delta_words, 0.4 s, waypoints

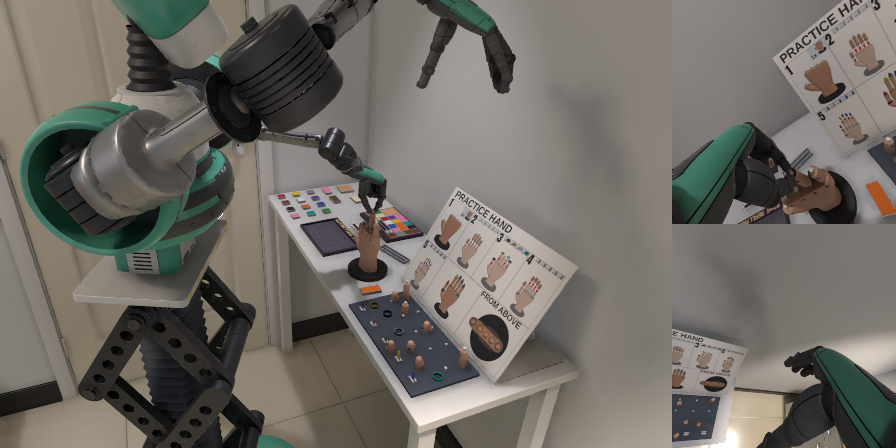R 196 162 777, 0 100 0, 100 0 -5, 96, tips 15 -12 123, 21 106 124, 4 106 125, -13 107 122, -28 104 102. L 104 585 1192, 5 100 0, -90 4 -42, 0, tips 15 -38 123, 16 -57 124, 7 -45 63, -10 -43 56, -22 -42 51. Base. Camera 792, 1 47 88, 100 -1 0

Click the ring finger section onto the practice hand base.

R right 0 L left 1 down 6 open 1t501494498i501506498m500500500r500500500l501501501
